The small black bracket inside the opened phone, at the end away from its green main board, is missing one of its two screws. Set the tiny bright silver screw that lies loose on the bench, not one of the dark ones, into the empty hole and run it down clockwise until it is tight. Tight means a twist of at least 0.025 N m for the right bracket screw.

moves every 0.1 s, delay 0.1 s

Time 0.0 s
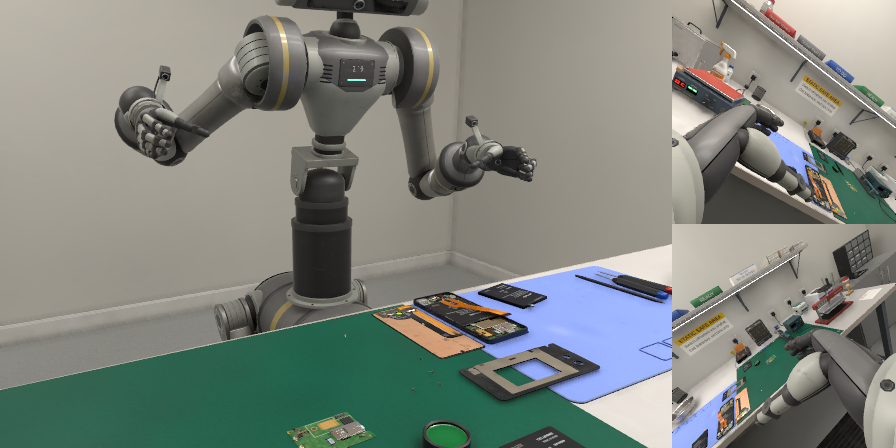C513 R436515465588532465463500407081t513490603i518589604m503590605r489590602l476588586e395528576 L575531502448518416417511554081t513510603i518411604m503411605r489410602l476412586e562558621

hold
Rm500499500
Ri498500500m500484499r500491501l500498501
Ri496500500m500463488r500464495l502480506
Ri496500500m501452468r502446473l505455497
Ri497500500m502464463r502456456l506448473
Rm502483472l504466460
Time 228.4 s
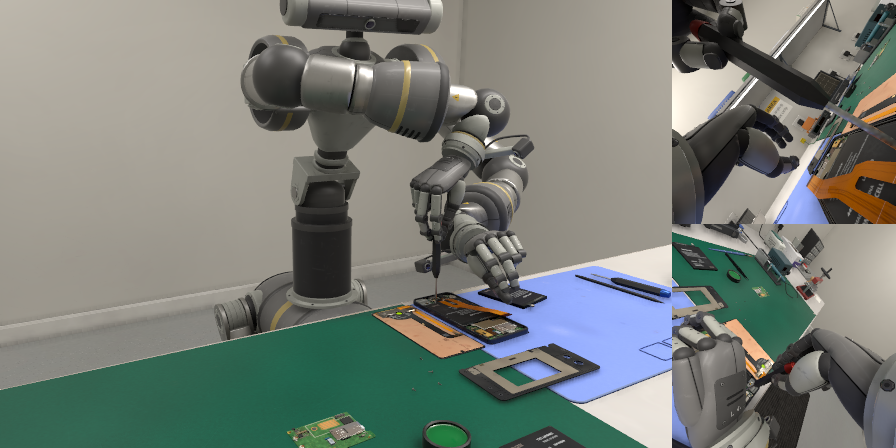C513 R533548436493600498423493437002t513532604i520547606m505546606r492536547l481535543e477492456 L552562415530557423515576563019t513476604i520445605m506445605r492466556l482468550e587541528

hold
R500500500
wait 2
R500499500500480500500e487487498
R499499499500459500500
R497498499499450500500e461484497
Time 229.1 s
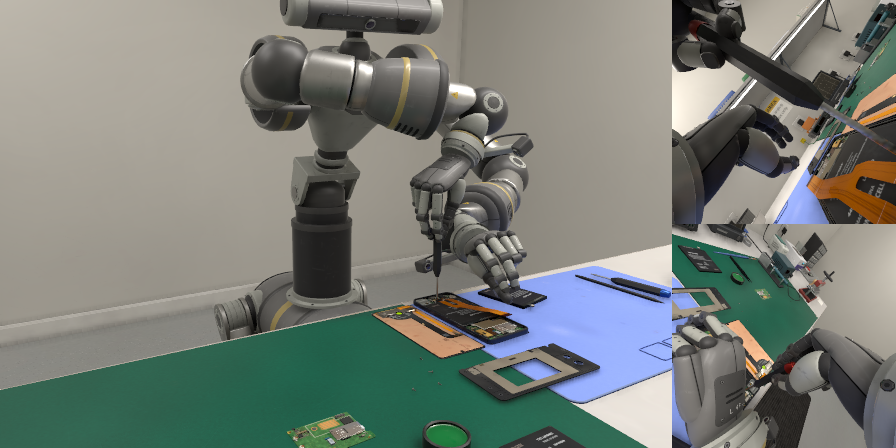C513 R533548436493600497430493429002t513532604i520547606m505546606r492536547l481535543e475489456 L552562415530557423515576563019t513476604i520445605m506445605r492466556l482468550e587541528

R498500500499450499500
R499501500500450499500e454492501
R499501499500450500500
R499499499500450500500
R499500499500451499500e456499508
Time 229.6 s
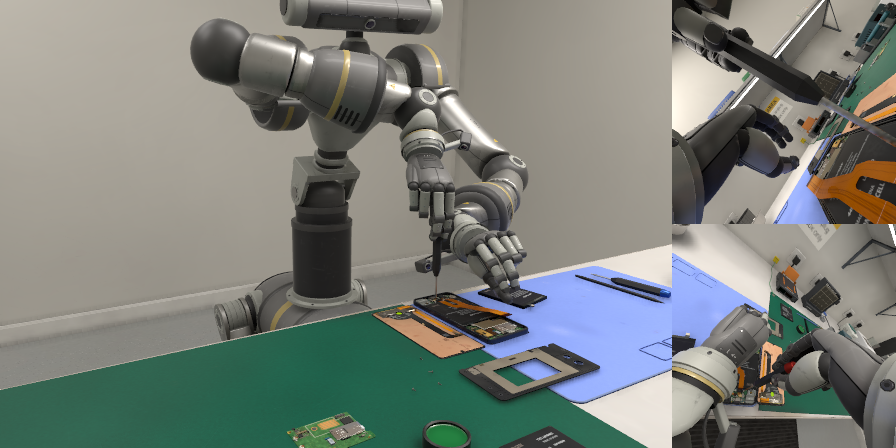C513 R533547435499600492516493402002t513532604i520547606m505546606r492536547l481535543e452484456 L552562415530557423515576563019t513476604i520445605m506445605r492466556l482468550e587541528

R500500499499453499500
R500500499499455499500
R500501499500462499500e485493505
R500500499500469499500
R501499499500473500500
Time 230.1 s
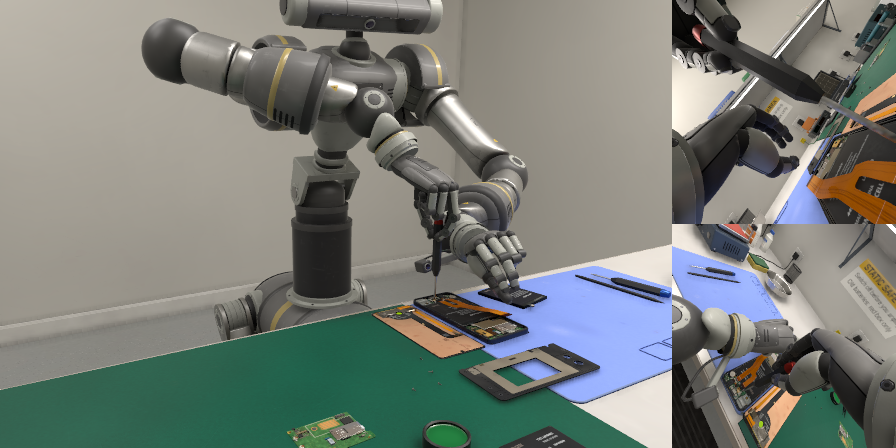C513 R532547435506600494584492446002t513532604i520547606m505546606r492536547l481535543e435482460 L552562415530557423515576563019t513476604i520445605m506445605r492466556l482468550e587541528

R501499499500475500500
R501500499499475500500e499512499
R501501499499474500500
R500501499500473500500
R500500500500471499500
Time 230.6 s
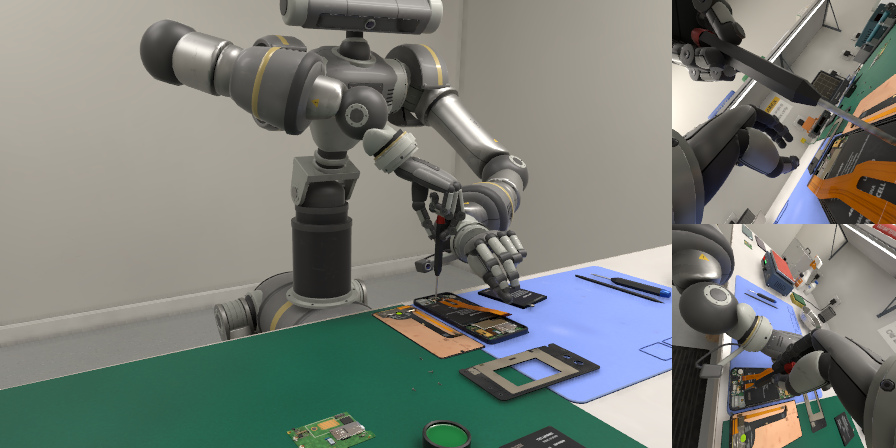C513 R533547435508600497599491491002t513532604i520547606m505546606r492536547l481535543e435485460 L552562415530557423515576563019t513476604i520445605m506445605r492466556l482468550e587541528

R500500501500464499500
R500500500499458499500
R502500500499453499500e538514492
R502500501499451500500
R501500501499450500500
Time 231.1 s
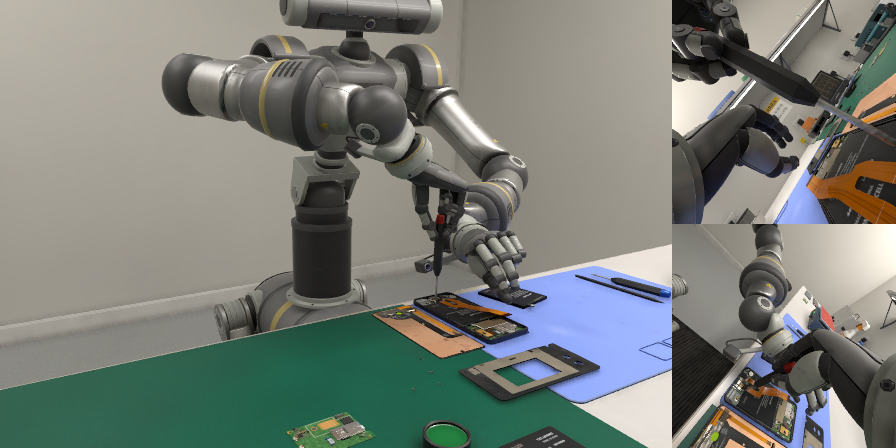C513 R533547435510599503582490556002t513532604i520547606m505546606r492536547l481535543e446495457 L552562415530557423515576563019t513476604i520445605m506445605r492466556l482468550e587541528

R500501501499449500500e557502497
R500501500499449500500
R501500500499451500500
R500501501499467500500
R499501500499486501500
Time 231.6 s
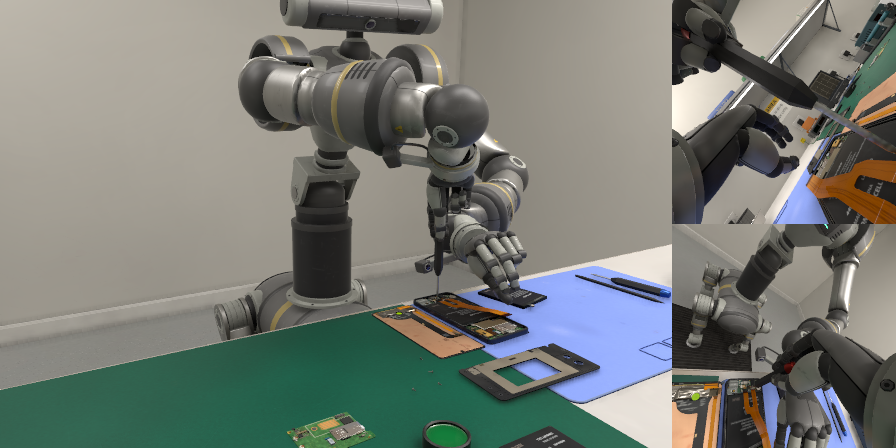C513 R534547435505599510504490599002t513532604i520547606m505546606r492536547l481535543e475497456 L552562415530557423515576563019t513476604i520445605m506445605r492466556l482468550e587541528

hold
hold
hold
hold
R499500499
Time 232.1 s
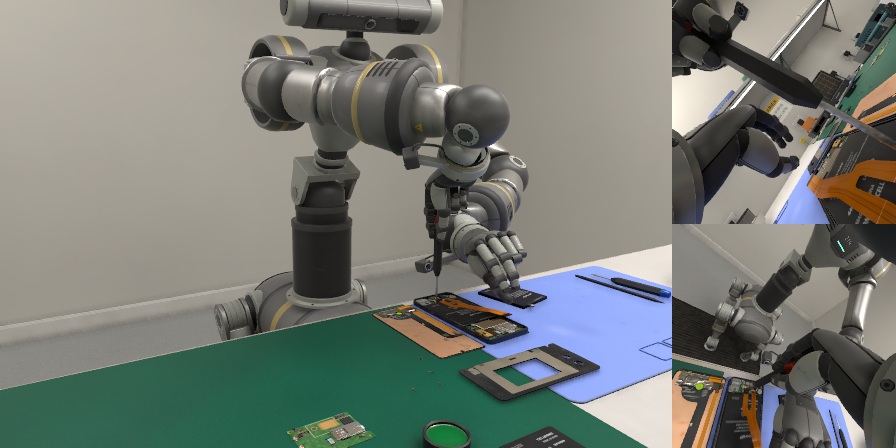C513 R533547435503599510492491599002t513532604i520547606m505546606r492536547l481535543e479497457 L552562415530557423515576563019t513476604i520445605m506445605r492466556l482468550e587541528

R499501499
hold
R500501500
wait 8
R500501501
hold
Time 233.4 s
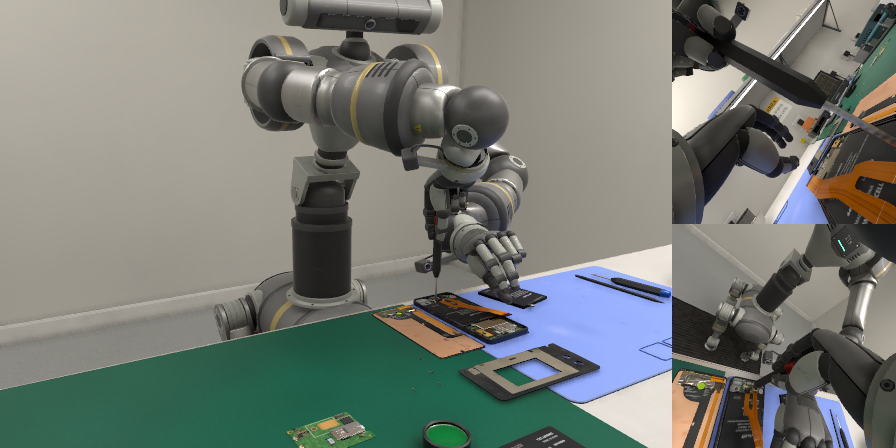C513 R533548435503600509492491599002t513532604i520547606m505546606r492536547l481535543e478498457 L552562415530557423515576563019t513476604i520445605m506445605r492466556l482468550e587541528

hold
R500500499
Rt500510496i498493497m500495497
hold
hold
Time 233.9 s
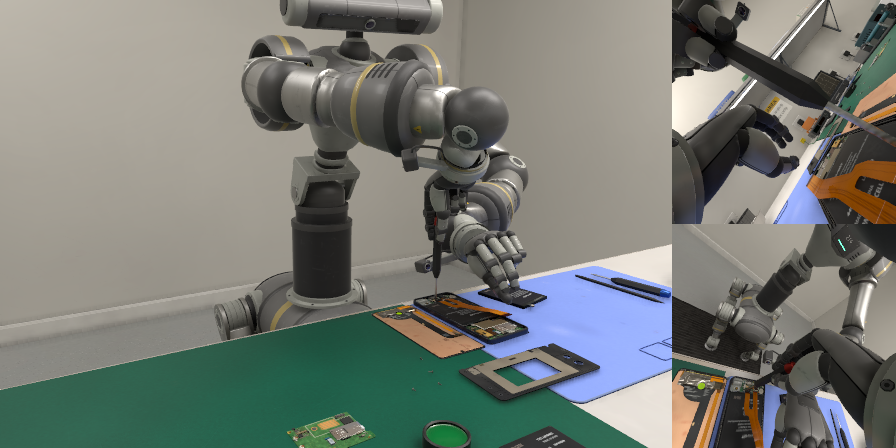C513 R533548435503600509492491599002t513532604i520547606m505546605r492536547l481535543e478498457 L552562415530557423515576563019t513476604i520445605m506445605r492466556l482468550e587541528

hold
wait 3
R500500501e499496500
hold
hold
hold
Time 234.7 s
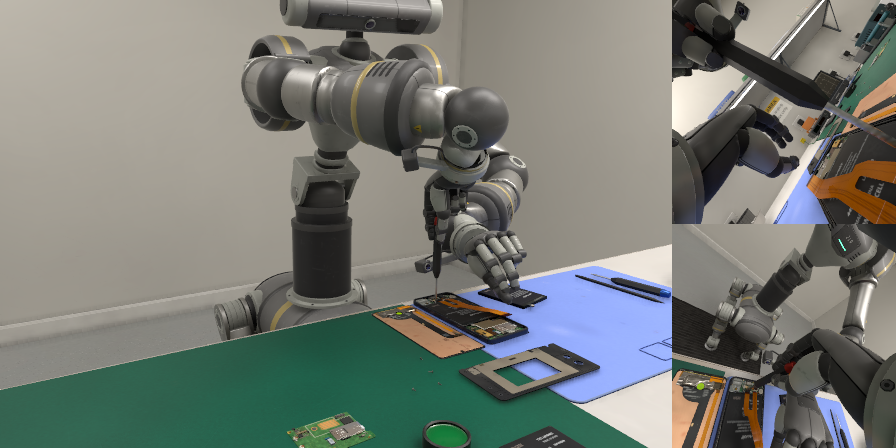C513 R533548435503600509492491599002t513532604i520547606m505546605r492536547l481535543e478497457 L552562415530557423515576563019t513476604i520445605m506445605r492466556l482468550e587541528

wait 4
R499501500
hold
hold
hold
R500501500
R500502500
R500503500
hold
R500503499
hold
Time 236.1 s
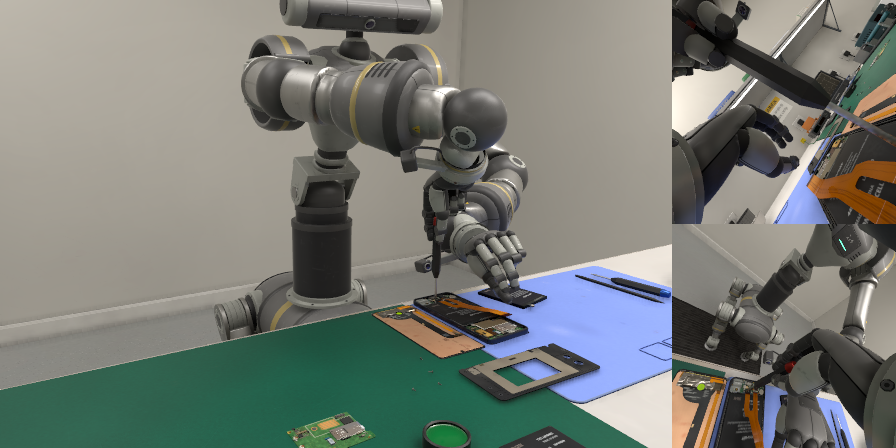C513 R533548435504599509492491599002t513532604i520547606m505546605r492536547l481535543e478497457 L552562415530557423515576563019t513476604i520445605m506445605r492466556l482468550e587541528

R500503500
hold
hold
R499503500500512500500
R499503500500523499500
R498503499500528499500
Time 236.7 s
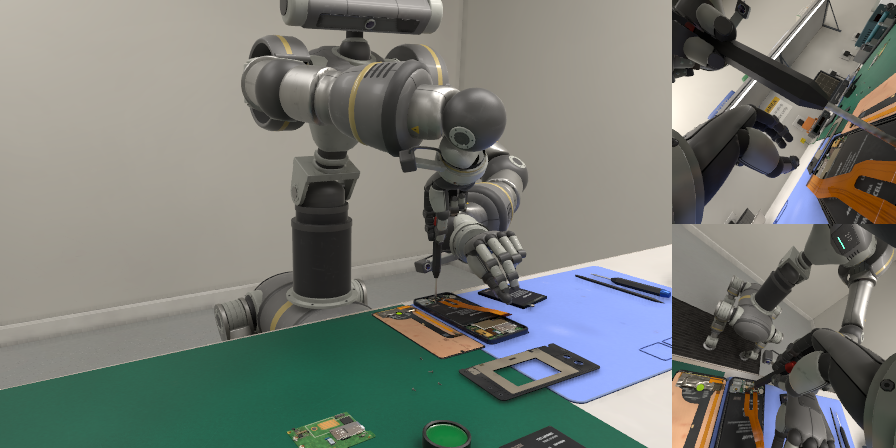C513 R533548435504600509498491600002t513532604i520546605m505546605r492536547l481535543e476497456 L552562415530557423515576563019t513476604i520445605m506445605r492466556l482468550e587541528

R499503500501527499500e468501497
R499503500501517500500t502510497
R499503500
hold
hold
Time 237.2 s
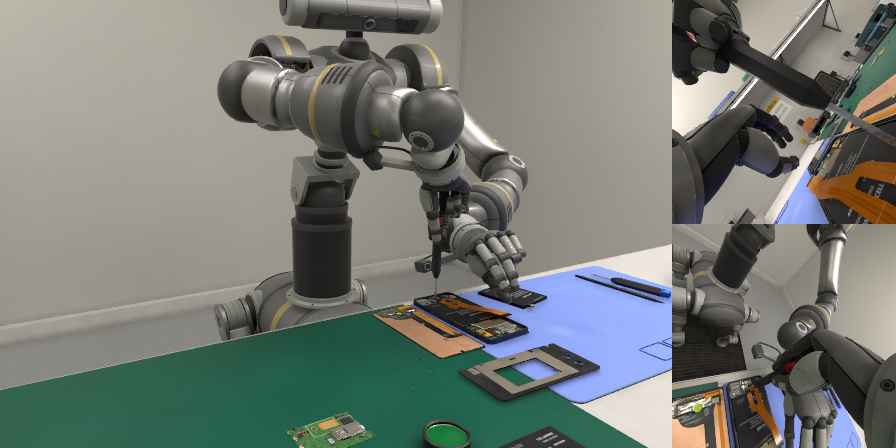C513 R533549435508599508532490594002t512532604i520546605m505547605r492536547l481535543e464498455 L552562415530557423515576563019t513476604i520445605m506445605r492466556l482468550e587541528

hold
R499503500500512500500
R499503500500524499500
R498503500500528499500
R499503500500526499500e469498502
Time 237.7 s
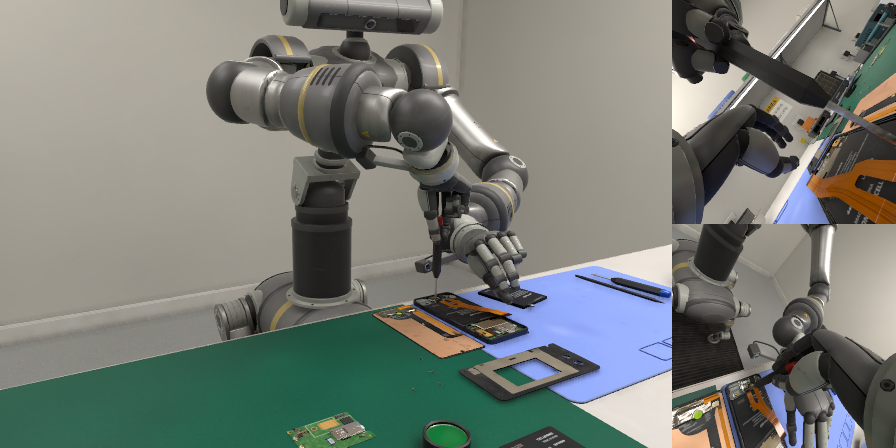C513 R533549436510599506548490587002t512532604i520546605m505547605r492536547l481535543e458498455 L552562415530557423515576563019t513476604i520445605m506445605r492466556l482468550e587541528

R500503500501517499500t503511497
hold
hold
hold
hold
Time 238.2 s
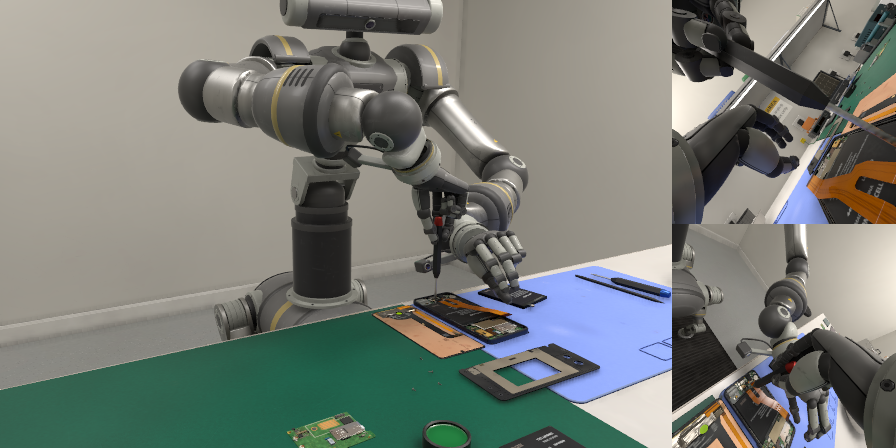C513 R533548435512599504568489573002t512532604i520546605m505547605r492536547l481535543e449497456 L552562415530557423515576563019t513476604i520445605m506445605r492466556l482468550e587541528

R499504500500512500500
R499504501499523500500
R499504501499528500500
R500505501500527499500e477492505
R500505501500517499500e486494504
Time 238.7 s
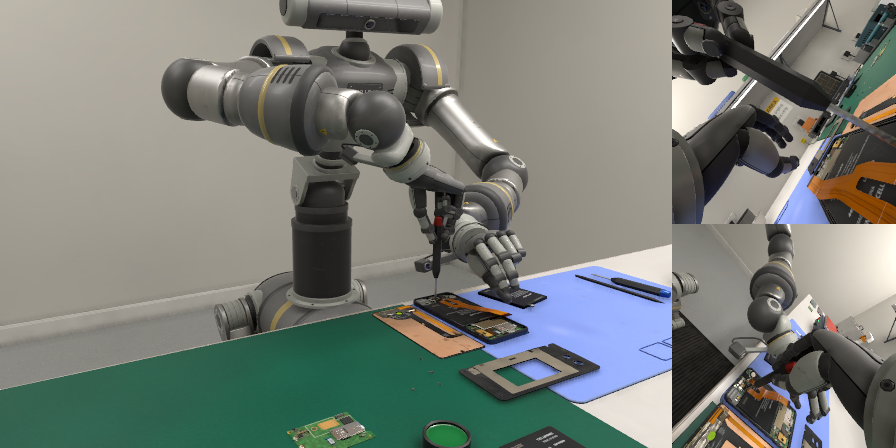C513 R533549436513599499585489552002t512532604i520547605m505547605r492536547l481535543e441497458 L552562415530557423515577563019t513476604i520445605m506445605r492466556l482468550e587541528

hold
hold
hold
hold
hold
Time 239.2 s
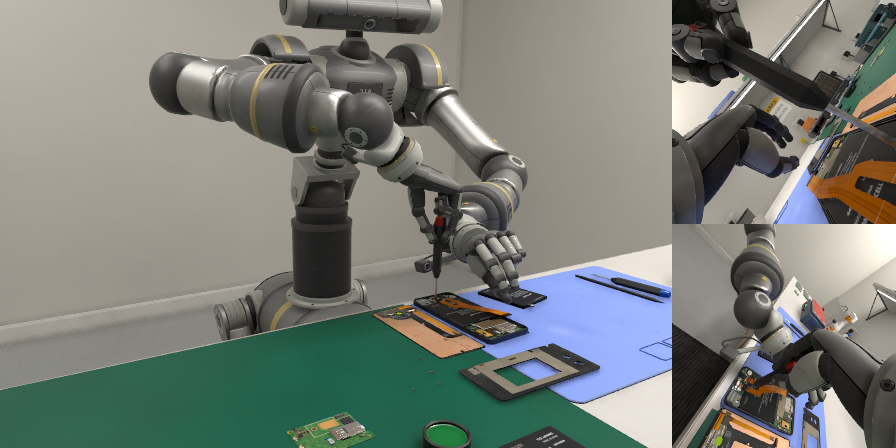C513 R533549436514599497591488539002t512532604i520547605m505547605r492536547l481535543e438495459 L552562415530557423515576563019t513476604i520445605m506445605r492466556l482468550e587541528

R499505500500512500500
R500505501500524500500
R499505502500528500500e488483504
R500505501501526500500e493479503
R500504501501516500500
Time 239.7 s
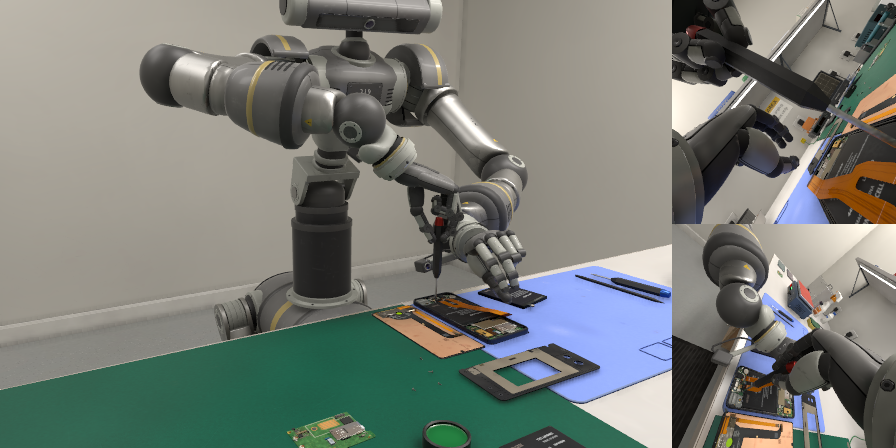C513 R533549436513599493598488513002t512532604i520547605m505547605r492536547l481535543e434490460 L552562415530557423515577563019t513476604i520445605m506445605r492466556l482468550e587541528

R499504501500506500500
hold
hold
Rt504511496m500493497
hold
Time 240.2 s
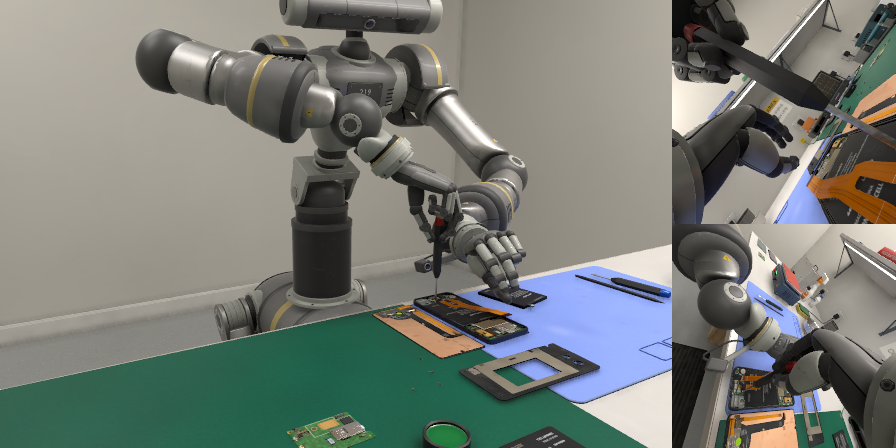C513 R533549436512599491599488498002t512532604i520547605m505547605r492536547l481535543e433487461 L552562415530557423515576563019t513476604i520445605m506445605r492466556l482468550e587541528

hold
R499505500501510500500
R499505501501520500500e498499501
R500505502500524500500e496511500
R500505501500527500500e496524500
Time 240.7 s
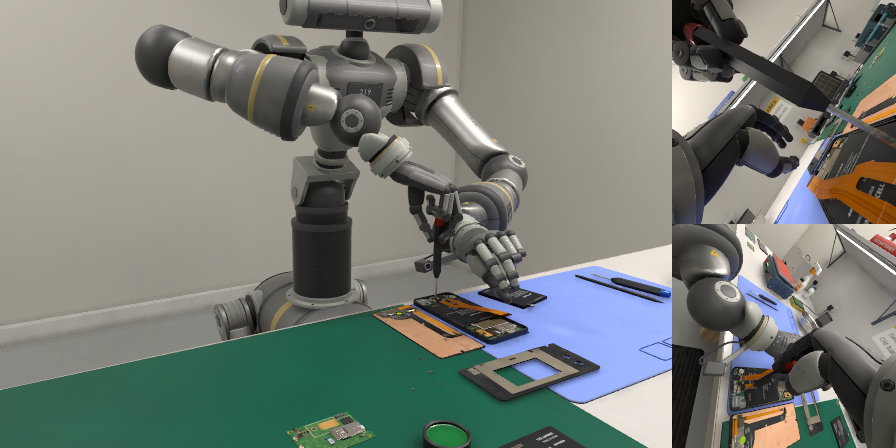C513 R533549436511599490598487485002t513532604i520547606m506547605r492536547l481535543e432485461 L552562415530557423515577563019t513476604i520445605m506445605r492466556l482468550e587540528

R500505500500533500500e501527499
R500505500500532499500
R500504500500519499500
hold
hold
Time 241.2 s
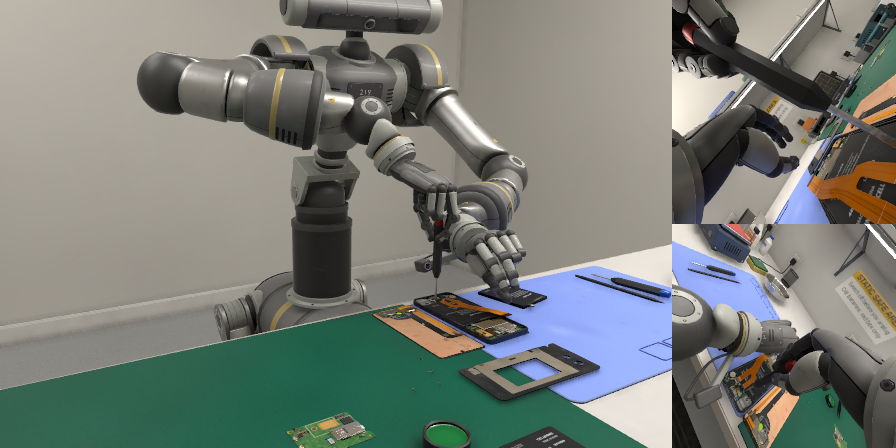C513 R533549437507599485581486442002t514532604i520547606m506547605r492536547l481535543e433495461 L552562415530557423515577563019t513476604i520445605m506445605r492466556l482468550e587541528

hold
Rt500510497m499494498
hold
hold
hold
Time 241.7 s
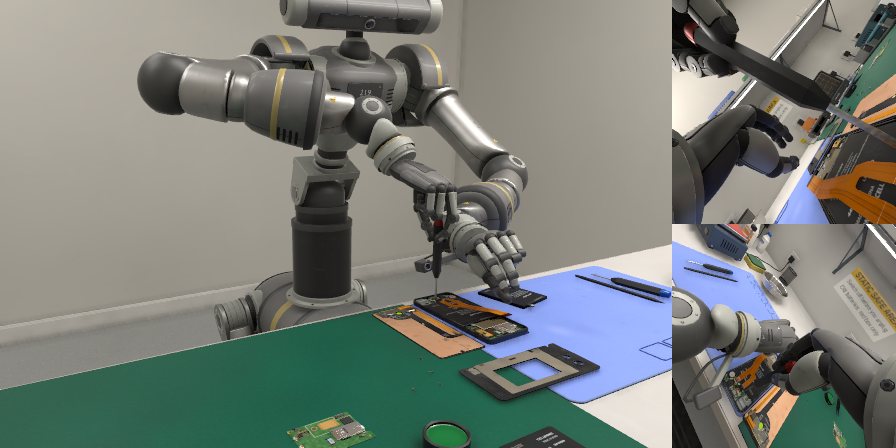C513 R533549436507599485579486441002t513532604i520547606m505546605r492536547l481535543e433495461 L552562415530557423515577563019t513476604i520445605m506445605r492466556l482468550e587541528

R500505500500518500500
R501505501500535499500
R502505502500542499500e535509491
R501505501501540499500e538506491
R500504500500526500500
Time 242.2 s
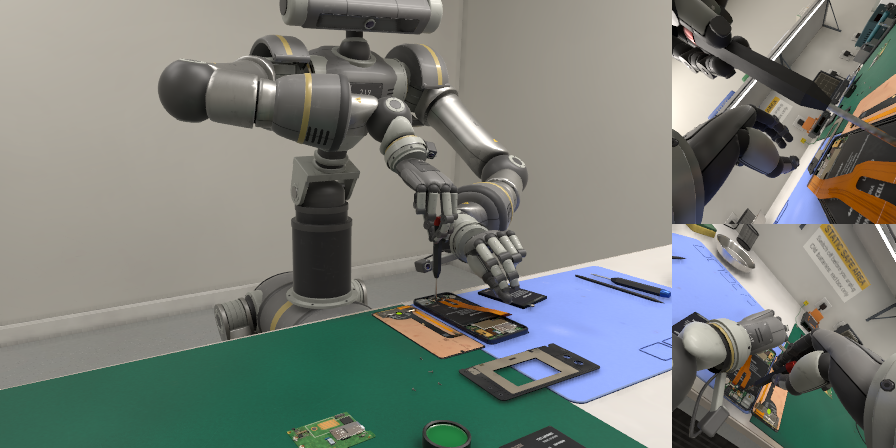C513 R533549437501599484543485411002t512532604i520547606m505546605r492536547l481535543e441497458 L552562415530557423515577563019t513476604i520445605m506445605r492466556l482468550e587541528

hold
R499504500500502500500
hold
hold
R500505500
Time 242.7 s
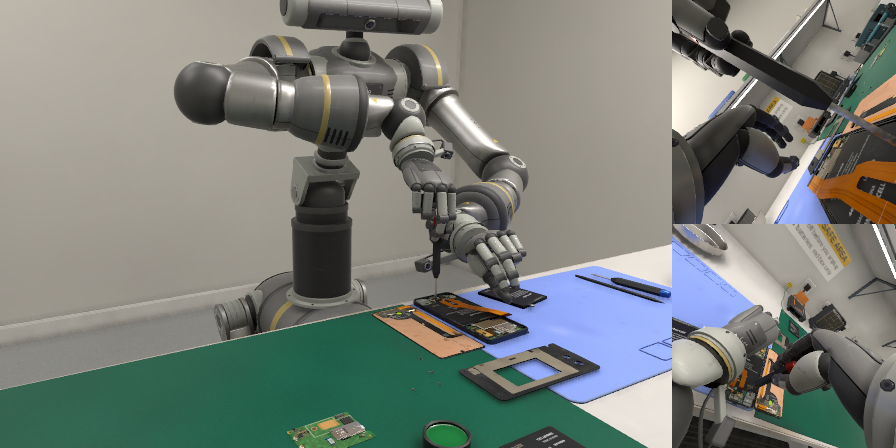C513 R533549437499599483529484405002t512532604i520547606m505546605r492536547l481535543e448498457 L552562415530557423515577563019t513476604i520445605m506445605r492466556l482468550e587541528

hold
hold
R501505500501520500500
R502505500501541499500e543509497
R503505501500549499500e552509499
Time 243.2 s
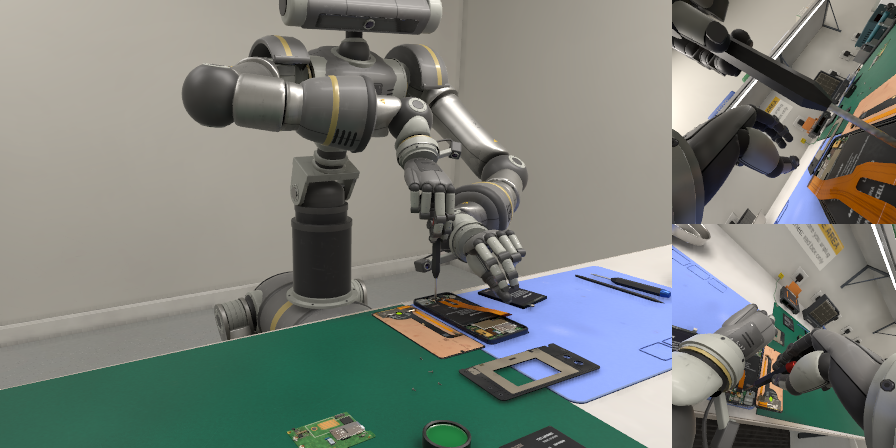C513 R533549437497599484509485402002t512532604i520547606m505546606r492536547l481535543e451499456 L552562415530557423515576563019t513476604i520445605m506445605r492466556l482468550e587541528

R502505501500546499500e548498500
R500505500500529500500e531494501
R500504500500511501500e512497501
Re503501500
hold
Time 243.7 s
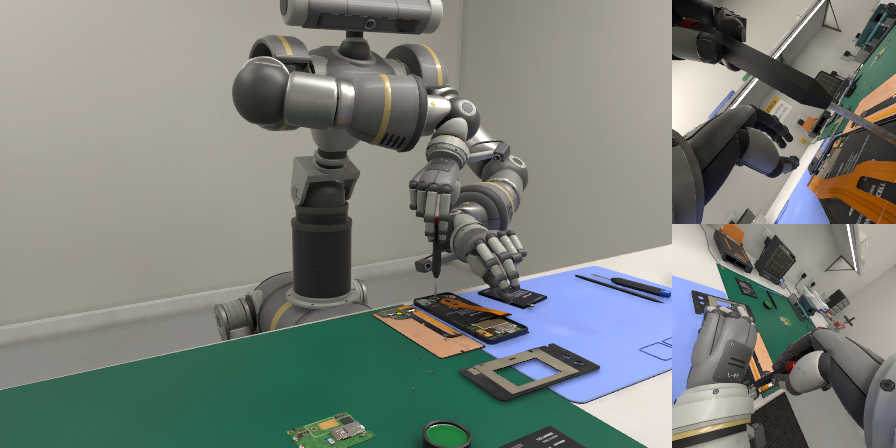C513 R534549437490599487458484411002t512532604i520547605m505546606r492536547l481535543e469499456 L552562415530557423515577563019t513476604i520445605m506445605r492466556l482468550e587541528

hold
hold
hold
hold
R500505499501521499500e518490502
